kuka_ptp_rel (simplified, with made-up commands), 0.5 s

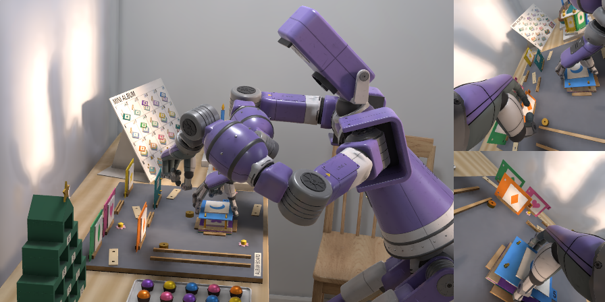R joints 126 6 -100 114 54 -98 105, 451 72 63, 3 -13 -99, 100 0 3, 88, tips 14 -6 125, 24 96 126, 6 97 126, -10 43 56. L joints 104 62 -49 98 97 -81 -21, 534 252 182, 0 1 -100, -58 81 1, 6, tips 17 -31 106, 18 -62 108, 6 -44 74, -10 -40 66. Torso joints 329. Base. Camera 365 1854 763, 4 -96 -28, -100 -5 6

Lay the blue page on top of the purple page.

R: PTP_REL {A1 -0.91, A2 0.31, A3 -0.47, A4 0.06, A5 -0.93, A6 0.69, A7 0.35}
R: GRIP(72.4)
L: GRIP(6.7)
